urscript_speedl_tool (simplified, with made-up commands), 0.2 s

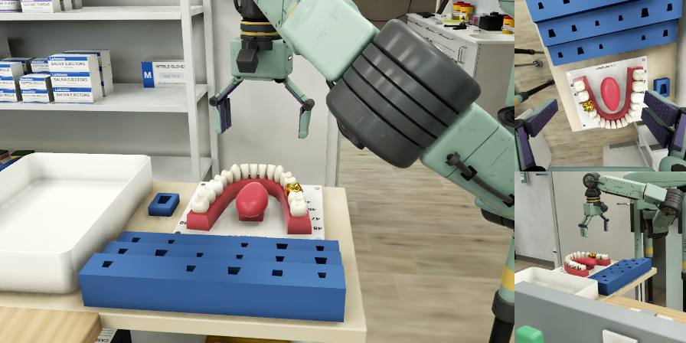R 5 230 715, -1 100 1, -95 -1 30, 120. Base. Camera 402, -1 38 92, 100 1 0

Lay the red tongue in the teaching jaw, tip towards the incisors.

speedl(in_tool([0.027, -0.020, -0.021, 0.00, 0.00, 0.00]), a=5)
rq_move(0)
set_base([0.000, 0.000, 0.00])
